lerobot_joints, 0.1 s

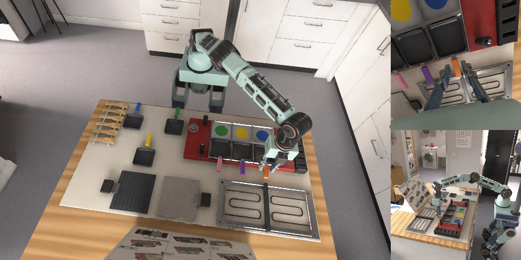R joints -16 61 42 45 -36 83 -136, 601 341 80, -1 0 -100, 0 100 0, 34. Torso joints 353. Base. Camera 1036 79 892, -57 -5 -82, -13 99 4
{"j1.pos": -15.9, "j2.pos": 61.3, "j3.pos": 41.6, "j4.pos": 45.4, "j5.pos": -35.7, "j6.pos": 83.1, "j7.pos": -135.9, "grip.pos": 24, "t1.pos": 352.9, "forward.pos": 0.0, "left.pos": 0.0, "turn_left.pos": 0.0}

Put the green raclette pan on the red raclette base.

{"j1.pos": -12.8, "j2.pos": 57.5, "j3.pos": 44.4, "j4.pos": 49.5, "j5.pos": -36.1, "j6.pos": 84.3, "j7.pos": -129.1, "grip.pos": 24, "t1.pos": 353.9, "forward.pos": 0.0, "left.pos": 0.2, "turn_left.pos": 0.0}
